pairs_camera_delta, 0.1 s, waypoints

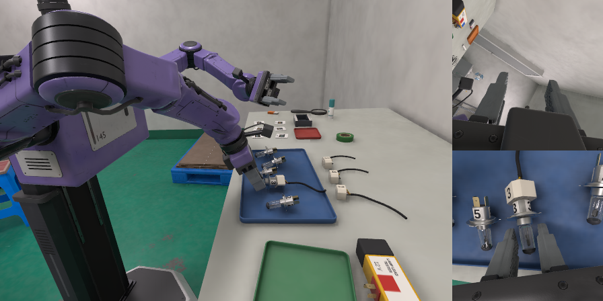R 85 83 691, 48 75 45, 7 48 -87, 28. L 156 -162 693, 43 26 -87, 32 -94 -12, 52. Camera 382, -7 -92 -38

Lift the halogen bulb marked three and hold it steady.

R: position x=+0 y=+0 z=+0 rotation rx=+0.1 ry=+0.1 rz=-0.2 grip=-28 | L: position x=+0 y=+0 z=+0 rotation rx=-0.1 ry=-0.1 rz=-0.3
